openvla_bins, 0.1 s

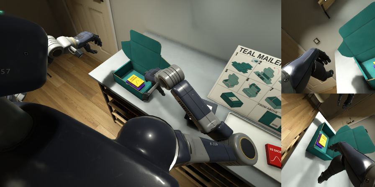R 70 -37 714, 24 39 89, -63 -64 45, 96, tips 15 -14 122, 21 104 125, 4 108 124, -13 109 120, -28 105 102. L -233 -246 771, 30 17 94, -46 89 -2, 28, tips 15 -25 124, 21 -68 126, 4 -68 125, -12 -69 121, -28 -71 109. Base. Camera 1505, -3 -59 -80

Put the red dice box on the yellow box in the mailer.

146 138 118 128 133 139 255 128 128 128 128 128 128 128 128 128 128 128 128 128 128 128 128 128 128 128 128 128 75 128 128 128 128 128 128 128 128 128 128 128 128 128 128 128 128 128 128
